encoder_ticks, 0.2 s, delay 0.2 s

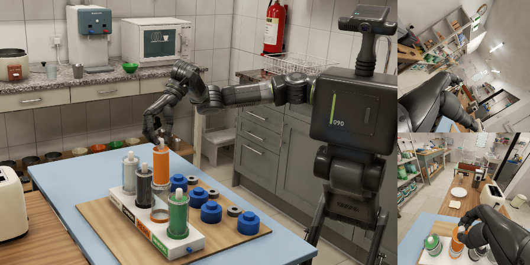R joints 71 56 -38 83 55 -80 60, 604 -415 1130, 28 36 -89, 79 -61 0, 11, tips 14 34 124, 24 60 126, 5 60 125, -10 42 56, -22 42 51. L joints 28 31 7 116 71 -47 74, 518 218 1236, 31 -94 16, -94 -33 -5, 96, tips 15 12 123, 21 -106 124, 4 -106 125, -13 -107 122, -28 -104 102. Torso joints 318. Base. Camera 1593 293 1610, -81 -47 -35, -52 85 4
2853,2686,1610,2998,2679,1138,2735,11,14,34,124,24,60,126,5,60,125,-10,42,56,-22,42,51,2370,2395,2132,3365,2857,1517,2893,96,15,12,123,21,-106,124,4,-106,125,-13,-107,122,-28,-104,102,318,0,0,2048

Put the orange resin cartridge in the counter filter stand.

2804,2710,1587,3018,2681,1200,2760,0,17,52,118,22,48,122,6,52,121,-11,43,56,-21,41,51,2371,2395,2132,3365,2856,1516,2894,96,15,12,123,21,-106,124,4,-106,125,-13,-107,122,-28,-104,102,317,0,0,2048
